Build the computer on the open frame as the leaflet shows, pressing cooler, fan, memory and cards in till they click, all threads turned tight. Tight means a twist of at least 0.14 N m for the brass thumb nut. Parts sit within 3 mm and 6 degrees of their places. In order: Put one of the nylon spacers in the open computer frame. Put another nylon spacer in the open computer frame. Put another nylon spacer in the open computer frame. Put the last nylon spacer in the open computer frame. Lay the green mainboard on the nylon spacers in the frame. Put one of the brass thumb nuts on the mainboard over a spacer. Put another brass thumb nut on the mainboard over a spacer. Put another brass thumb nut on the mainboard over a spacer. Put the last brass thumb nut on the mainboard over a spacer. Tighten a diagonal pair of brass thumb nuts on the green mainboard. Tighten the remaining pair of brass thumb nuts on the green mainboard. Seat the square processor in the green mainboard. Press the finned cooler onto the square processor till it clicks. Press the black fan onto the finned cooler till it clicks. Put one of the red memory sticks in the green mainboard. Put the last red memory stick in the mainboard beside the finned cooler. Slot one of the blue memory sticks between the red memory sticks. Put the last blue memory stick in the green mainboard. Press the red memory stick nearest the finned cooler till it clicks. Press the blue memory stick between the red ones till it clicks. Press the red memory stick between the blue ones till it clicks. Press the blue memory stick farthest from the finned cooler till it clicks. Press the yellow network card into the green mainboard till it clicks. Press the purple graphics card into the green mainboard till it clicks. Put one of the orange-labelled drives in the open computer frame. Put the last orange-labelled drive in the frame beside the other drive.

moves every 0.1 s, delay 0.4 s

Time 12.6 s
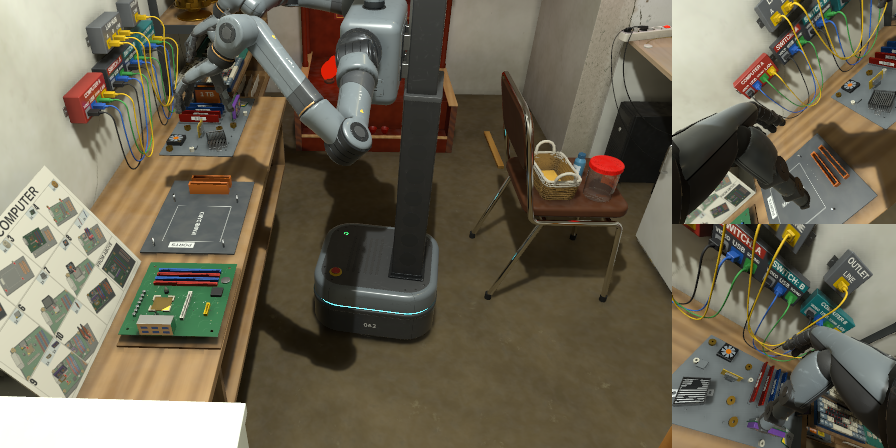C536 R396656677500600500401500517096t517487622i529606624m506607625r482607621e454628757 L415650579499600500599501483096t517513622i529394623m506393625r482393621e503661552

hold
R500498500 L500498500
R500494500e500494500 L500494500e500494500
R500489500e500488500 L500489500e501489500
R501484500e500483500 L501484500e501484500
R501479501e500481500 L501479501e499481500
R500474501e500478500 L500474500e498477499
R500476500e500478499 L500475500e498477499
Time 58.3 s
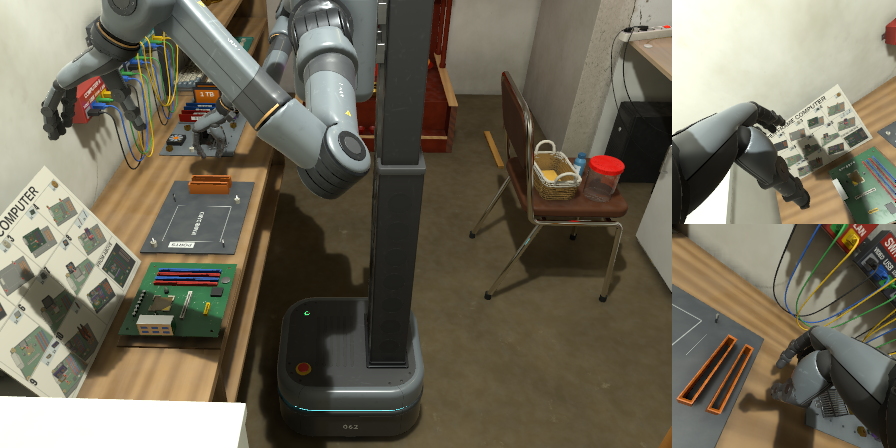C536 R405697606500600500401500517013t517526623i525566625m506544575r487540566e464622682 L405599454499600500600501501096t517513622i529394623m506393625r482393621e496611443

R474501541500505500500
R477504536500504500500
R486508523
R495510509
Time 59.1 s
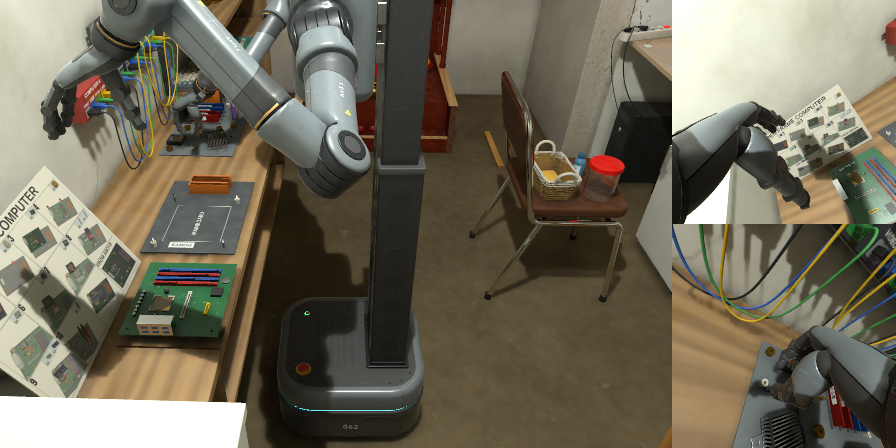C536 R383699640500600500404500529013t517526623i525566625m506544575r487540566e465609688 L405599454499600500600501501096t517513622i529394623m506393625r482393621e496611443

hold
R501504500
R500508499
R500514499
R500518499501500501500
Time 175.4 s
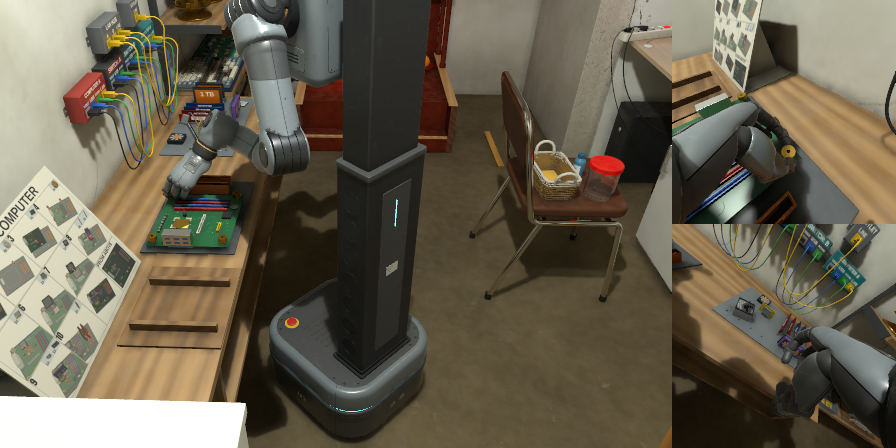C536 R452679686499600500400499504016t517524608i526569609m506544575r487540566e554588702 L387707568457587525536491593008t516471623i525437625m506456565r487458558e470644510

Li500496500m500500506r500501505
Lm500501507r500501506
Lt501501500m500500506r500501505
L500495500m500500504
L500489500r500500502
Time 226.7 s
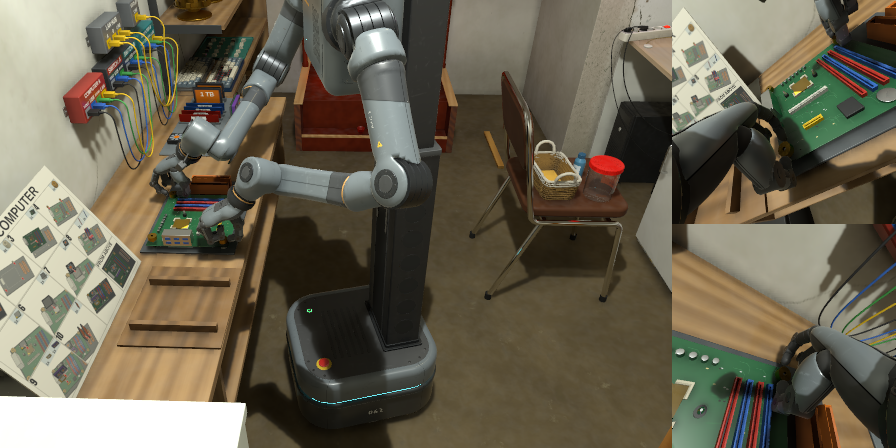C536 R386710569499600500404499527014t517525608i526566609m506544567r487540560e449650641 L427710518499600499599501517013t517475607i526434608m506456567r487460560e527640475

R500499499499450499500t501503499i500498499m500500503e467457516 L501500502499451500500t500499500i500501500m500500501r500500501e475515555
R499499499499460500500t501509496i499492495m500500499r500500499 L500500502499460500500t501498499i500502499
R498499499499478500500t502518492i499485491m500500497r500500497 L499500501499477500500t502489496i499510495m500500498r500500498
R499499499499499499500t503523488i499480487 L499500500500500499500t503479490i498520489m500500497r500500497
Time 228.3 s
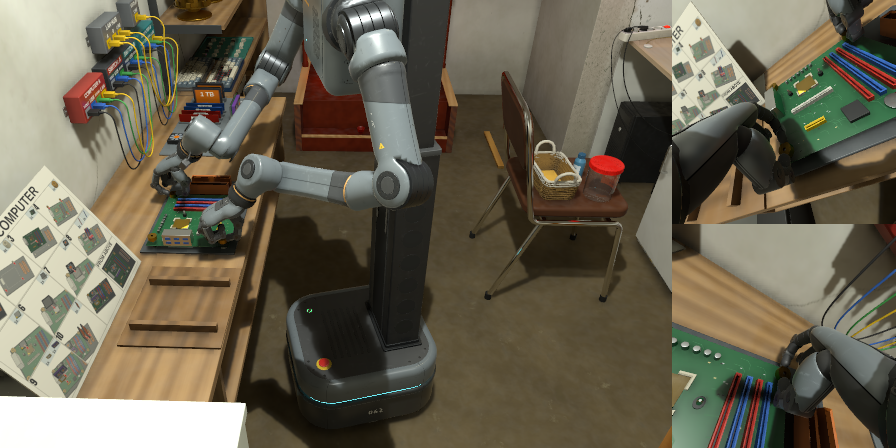C536 R386710569499600499408500539006t517530607i525561608m506544565r487541558e450650643 L427710518499600497600501504007t517470607i525438608m506456565r487459558e528643478

R500500500500502500500t501504499i500497499m500500501r500500501 L501500500t500496499i500504498
R500500500t501501499i500499499 Lt499496499
Rt501502500i500498500m500500501r500500501 Li500504499
R500500500500499500500t500501500i500499500m500500501 Lt500499500i500502500
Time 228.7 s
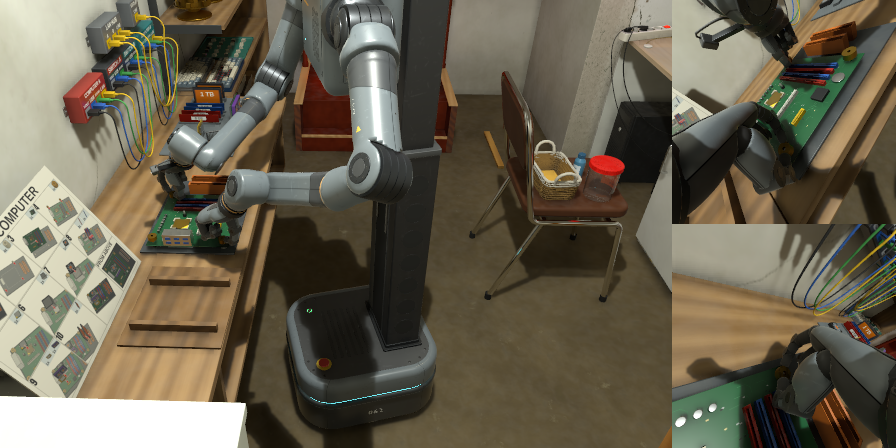C536 R387710569499600500439500579007t518530607i525563608m506545565r487542558e453653625 L426710518498600497589500455007t518470607i525438608m506455564r486457557e515627461

R500500500500498500500t500501500i500499500r500500499 L500500500500498500500t501500500i500501500
R500501500500494500500t500499500i500501500m500500499r500500499 L500501500500494500500t501501500i500499500
R500501500501489500500t500498500i500502500 L500501500500490501500t500502500i500498500
R499500500500477500500t500497500i500503500 L501501500500478500500t500503501i500497500
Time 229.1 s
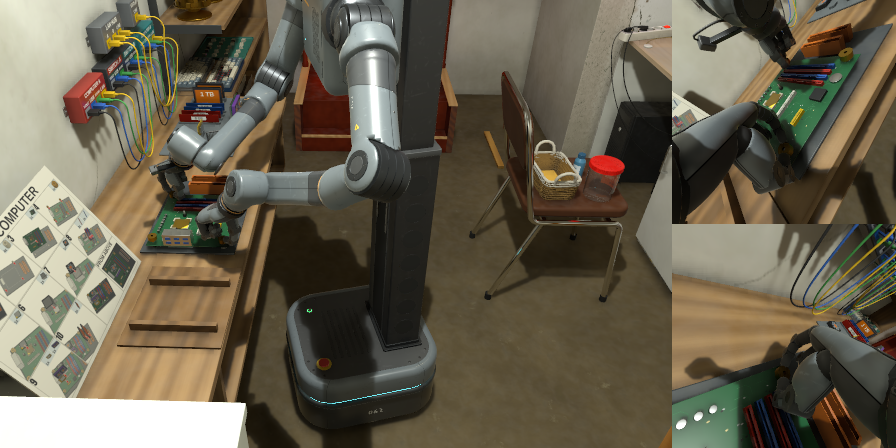C536 R387710569499600500439500580007t518530607i525562608m506544566r487542559e453653624 L426710518499600498589500454006t517469607i525438608m506455564r486457557e514626460

R498500501500461499500t500497500i500503500e493495544 L501500500500461500500t500504501i500497500e531537538
R499500501500450499500t500497500 L501499500500450501500t500503500
R499500501500446500500e487482556 L501498500499446501500i500498500m500501503r500501502e523544562
R499500500499446500500i500501500m500499504r500499504 L502499500499445500500m500500506r500502506
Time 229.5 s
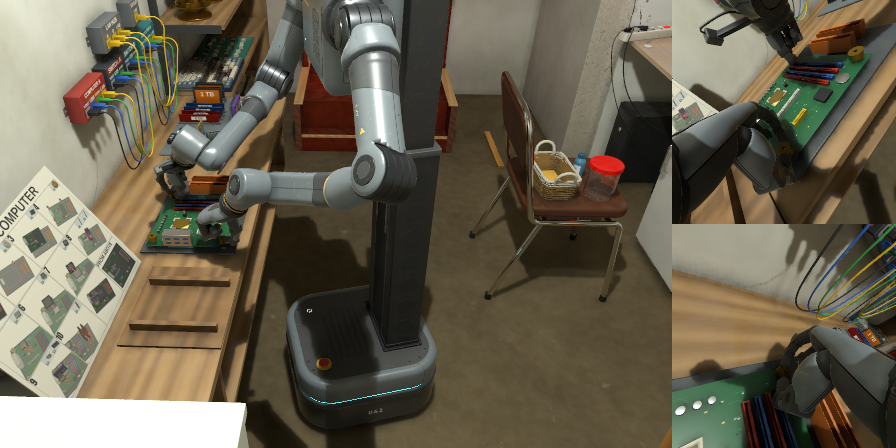C536 R387710569499600500429499571009t518529607i526564609m506544566r487542559e452653626 L426710518499600498594500465009t518471607i525436609m506455564r486457557e517628462

R498501500499446499500i500501500m500500506r500499505 L501500501499445500500m500500506r500503507e497534565
R498500499499446499500t500504500i500496500m500500509r500499507e475465538 L501500501499445500500t500496500i500504500m500500508r500501508
R498499498499446499500t500506499i499494498m500500505r500499504 L500499502499445500500t500494499i499506498m500501505r500500504
R498499498499451499500t500501500i500499500m500500503r500500503 L500499503499451500500t500499500i500501500m500500504r500500502e470513544
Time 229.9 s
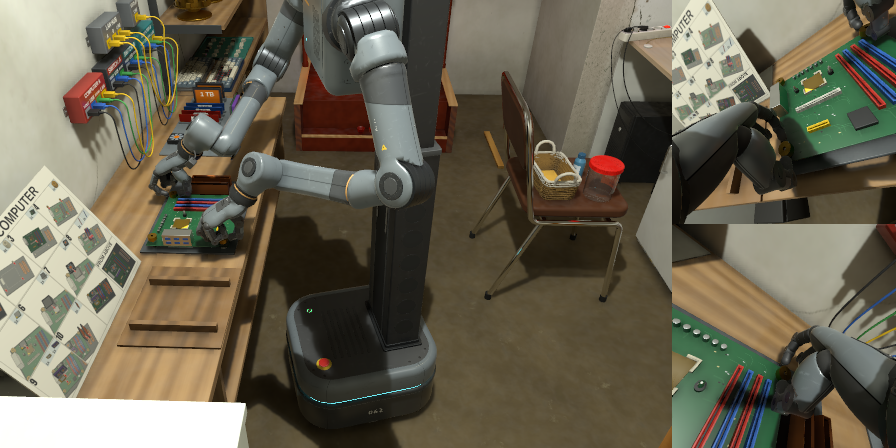C536 R386710569499600501400499506013t518525607i526566609m506544566r487542559e449649647 L427710518500600498593501536013t518475607i526434609m506456566r487458558e529645482

R498499498499460499500t500502499i500498499r500500501 L500499503499460500500t500498499i500503499m500500501
R498499499499478499500t501510496i499490495m500500498r500500498 L500500500499478499500t501490496i499510495m500500498r500500498
R499498499499499500500t502519492i498482490m500500497r500500497 L500500500500500499500t502480491i498519489m500500497r500500497e497501498
R500499499500522500500t503520491i499482490m500500497r500500497 L500500499500522500500t503480491m500500497r500500497e512497477
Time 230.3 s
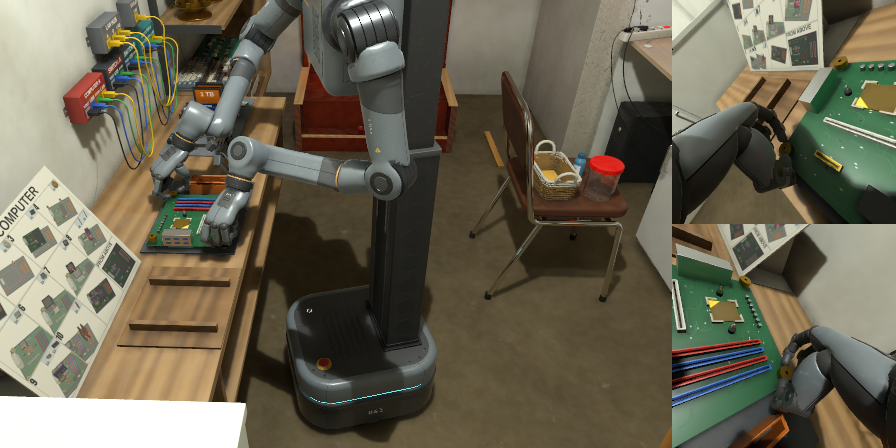C536 R386710568499600500426500433008t518529607i525563608m506544574r487540566e439635662 L428710518500600499539501592008t518471607i525437608m506456574r487460566e525657509

R500499500500540500500t503519492i499483491m500500497r500500497e532538493 L499500498500540500500t503482492i499518490m500500497r500500497
R500499501500550500500t504515493i499486493m500500497r500500497 L499500497500550500500t503485494i499515492m500500497r500500497
R500499501500554501500t504511495i499489494m500500497r500500497e530539473 L499501497500554500500t503487495i499513493m500500497r500500497
R500500501500556501500t504508497i500492496m500500497r500500497 L499501498500555500500t502490496i499510495m500500497r500500497
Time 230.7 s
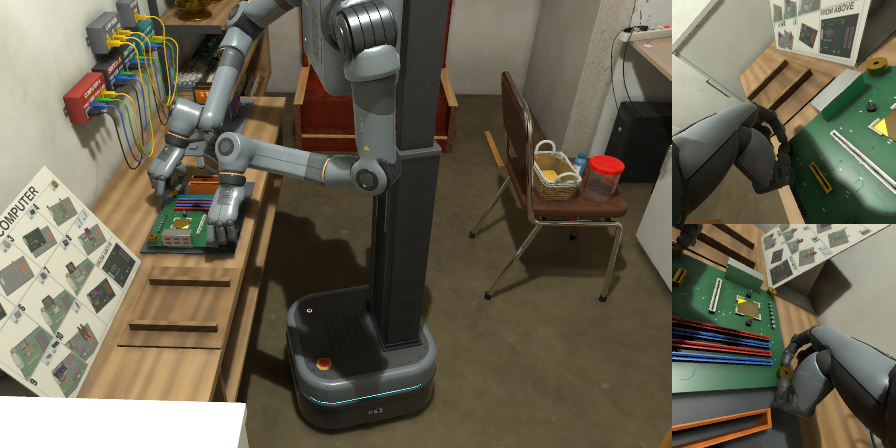C536 R386710568500600500441500419006t516530607i525561608m506544572r487540564e431625664 L428710519501600498521501598007t517470607i525438608m506456572r487460564e518659516

R500500502500556500500t503505498i499494497m500500497 L498501499500555500500t501493497i500507496m500500497
R501500502500555500500t503503499i500496498m500500497r500501497e515523449 L498501500500556500500t500496498i500505497m500500497r500499498e491460437
R502500501501554500500t502502499i500497499m500500497r500501498 L498502501501556500500t499497499i500503498m500500497r500499498
R502499500501549500500t501501499i500498499m500500499r500501500 L498501501501550500500t499499500i500502500m500500499r500500499
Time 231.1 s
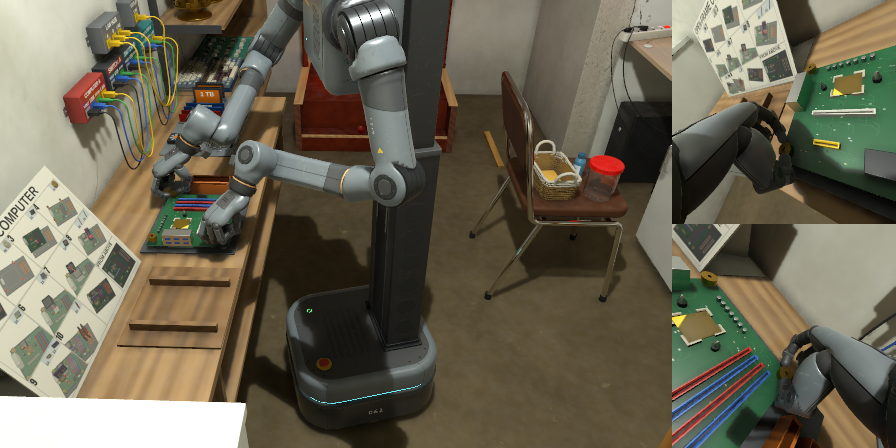C536 R386710569499600499402499479005t516531607i525561609m506544568r487540560e445642658 L428710518500600498580501560007t518470607i525438609m506456569r487460560e527653496

R502499499501540500500t499501500i500500501m500500502r500499502 L499501501501540500500t500500501i500500501m500500502r500501501
R501500499501522500500t499500500i500501500 L499501500501522500500t500501500i500499500
R500500499501500500500t500499500i500502500e497499501 L499501498500501500500i500498500
R499500500500478500500t500498500i500502499e495498526 L500501499500479500500t499502500i500497500
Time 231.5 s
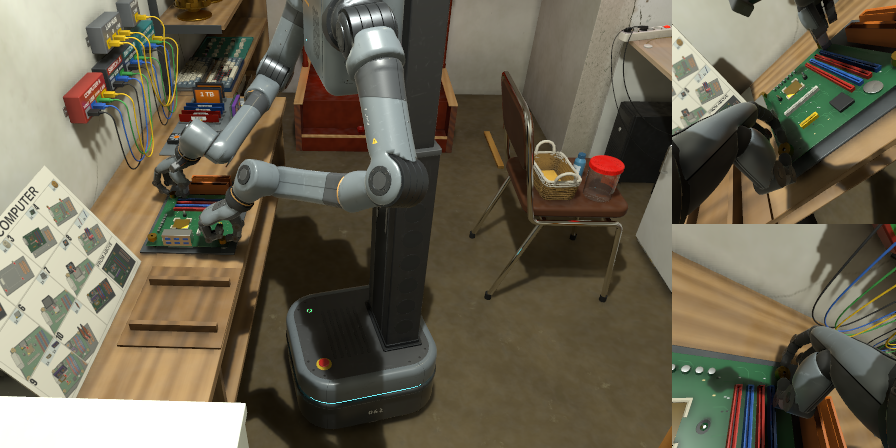C536 R386710570499600499418500557007t517529608i525561609m506544565r487541557e452652637 L426710518499600497599501484007t519471607i525438608m506456565r487459558e524637470

R498500500500459500500t500497500i500503499 L501500500500460500500t499503501i500497500e532537537
R499500501500449500500t500495501i500503500 L502499500500449500500t500504501i500497500
R499501501499446499500t500497500 L502499500499446501500t500502500i500497500m500500501r500500501
R499501500499445499500t501499500i500502500m500500503r500500503e485477553 L502500500499445500500t499500500m500500504r500500504e510540563
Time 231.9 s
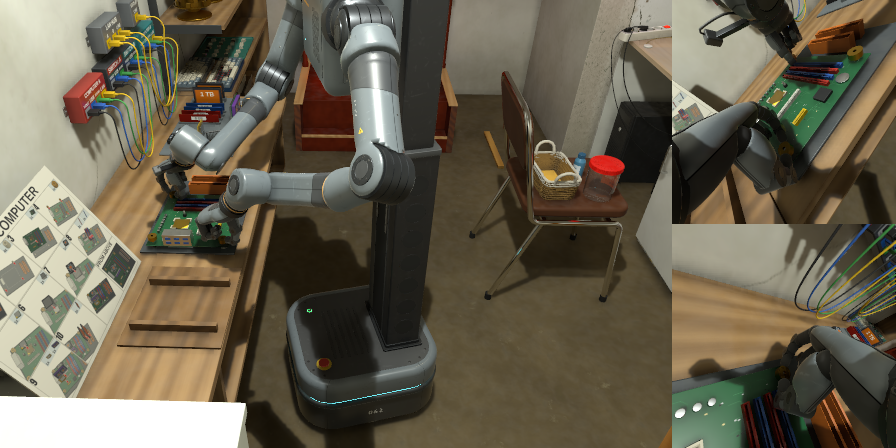C536 R387710569499600500431499572008t516529608i525563609m506544567r487540559e453653626 L426710518499600498593500464009t519472607i525436609m506456567r487460559e517628461

R499500498499445499500m500500505r500500505 L501500501499445500500m500500505r500500505
R498500498499445499500t501505500i500496500m500500507r500500507e475465538 L500499501499446500500t499495500i500505500m500500506r500500507
R498500498499445499500t501503499i500498499 L501499502499446500500t500497499i500503499r500500504
R499499499499450500500t501511496i499490496m500500501r500501500e464456517 L501500503499451500500t501489496i499510495m500501500r500499500e475515555
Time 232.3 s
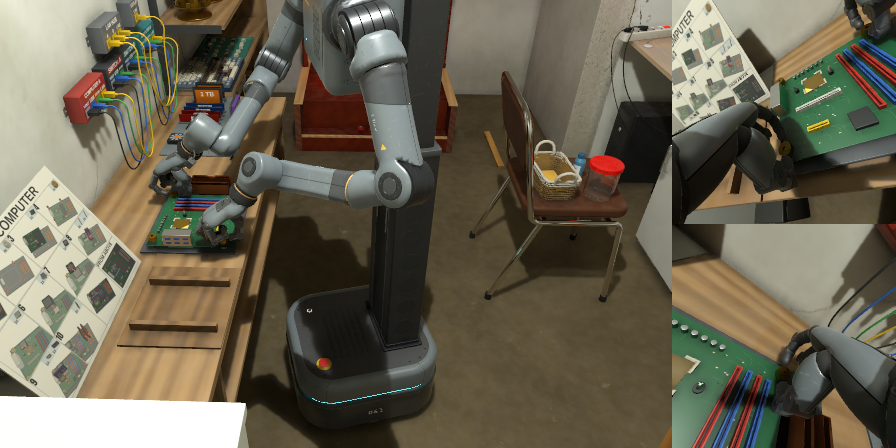C536 R386710569500600500400500507014t516524608i526566609m506544567r487540559e450649646 L427710518500600498593501536014t519475607i526433609m506456568r487460559e529645482

R499498498499460500500t500500499i500499500m500500501r500500501 L500500503499460500500t503481492i499516491m500500497r500500497
R498498499499478499500t501509497i499491497m500500499r500500499 L499499501500478500500t503476489i498520488m500500497r500500497
R499498499499499499500t502517493i499484491m500500497r500500497 L499500499500500500500m500500497r500500497
R501499499499521500500t503521491i499482489r500500497 L500500498500521500500t506478488m500500497r500500497
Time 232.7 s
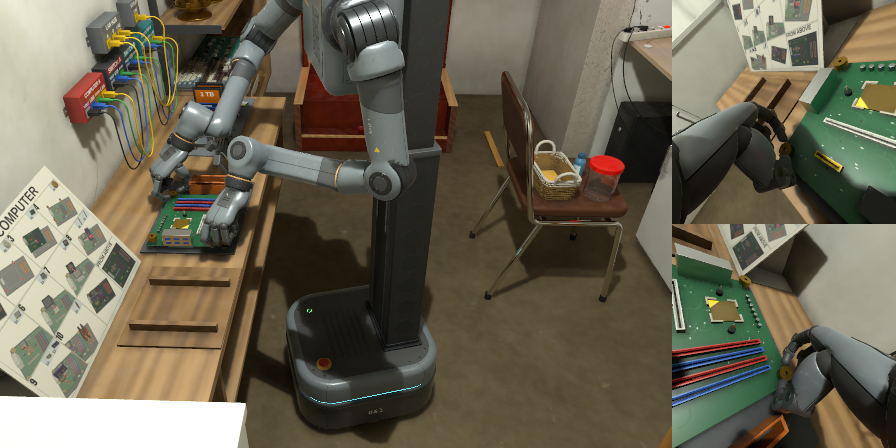C536 R386711568500600501426500433010t517528607i526564608m506544574r487540566e439635662 L428710518500600499539501592009t517472607i526436608m506456574r487460566e525657509

R501499500500540500500t503518492i499483490m500500497r500500497 L499501497499540500500t507481490i499517490m500500497r500500497e521492455
R500500500500551500500t504515493i499485492m500500497r500500497 L499501497499552500500t506484492i499515492m500500497r500500497
R500500500500555501500t503510495i499488494m500500497e532540472 L498501497500555500500t504488494i499511494m500500497e520477435
R501500500500555501500t503507497i499492496m500500497r500500497 L497501498500555500500t501490495i499509495m500500497r500499498
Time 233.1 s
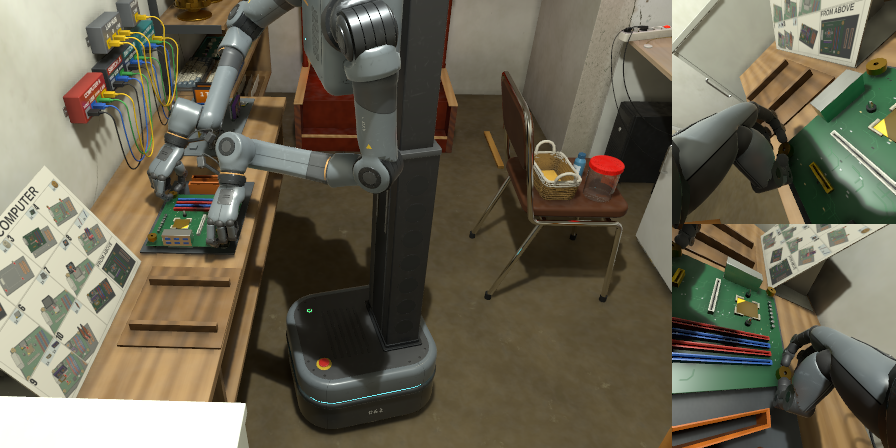C536 R386710568500600500441500419006t517530607i525561608m506544572r487541564e431625664 L428710519500600499520501598005t514469607i525438608m506456570r487460562e519659519

R501500501500555501500t503504498i500494497m500500497 L496502500500556500500t499493497i499506497m500500497r500499498
R501500501500555500500t503503499i499496498m500500497r500501497e515523448 L497502501501556500500t499495498i500504498m500499498e490460434
R501500501501555500500t503502499i500497498m500500497 L498502501501556499500t499495498i500503499r500499499
R502500500501549500500t503501499m500501499r500501499 L498502500500550499500t499494498m500499499
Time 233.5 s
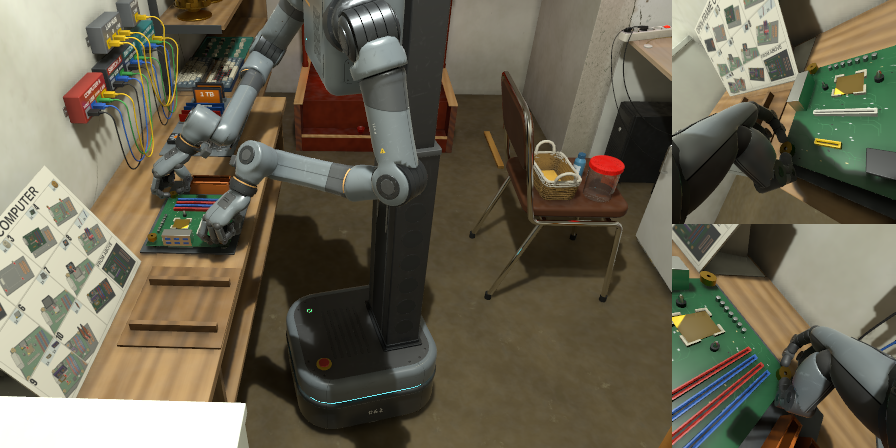C536 R386710569499600499402499480005t515531607i525561609m506544568r487541561e445642657 L428710518500600497580502560006t519470608i525438608m506456566r487460559e528653498

R502500499501540500500t503501500i500498499m500500501r500501501 L498501498501541500500t499494498i500505498r500499499
R501500498501527500500i500499500m500500503r500500503 L498501498501527500500
R500500497501512500500t502500500m500499504r500499503 L499501498501512500500t499493499i500506498
Rt501500500m500500504r500499503 L499501498500504500500
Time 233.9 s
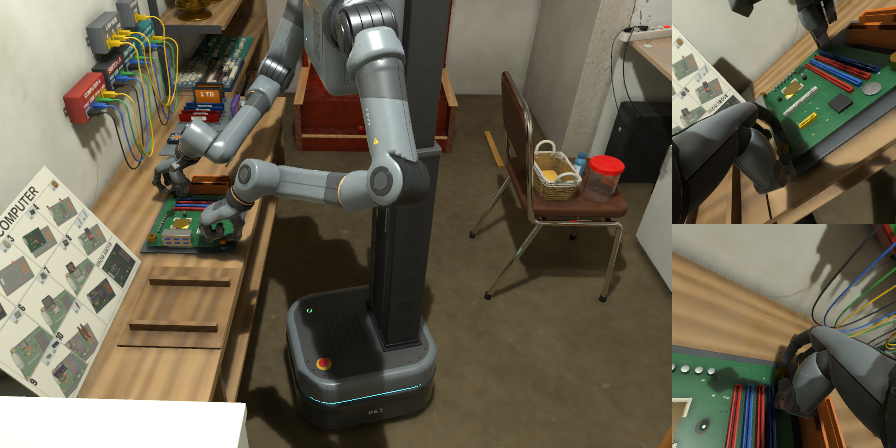C536 R386710570499600499417500556007t515530607i525561608m506544565r487541557e452653636 L427710518499600497599500484007t519470607i525438608m506455564r487458557e524637471

R500501500500500500500i500499500m500500503r500499503 Lt498493498
R500501499m500500503r500500503 Li500505498
R500501499m500500501r500500501e497499502 Lt499497499i500503499
Ri500499500m500500498r500500498 Lt501500500i500501500
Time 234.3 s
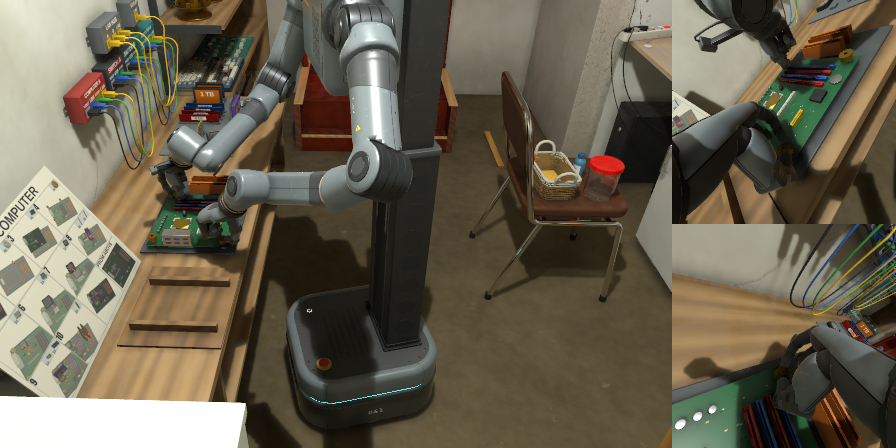C536 R387710569499600500439499580007t518529607i525562609m506544568r487541560e454653623 L426710518498600498589501454007t520470607i525438608m506455563r486457556e515626460

Rt500499500i500501500m500500498 Lt500501500i500499500
Rt500498500i500502500 Lt500502500i500498500
Rt500497500i500503500 Lt499503500i500497500
Rt500496500i500503500 Lt499503500i500497500
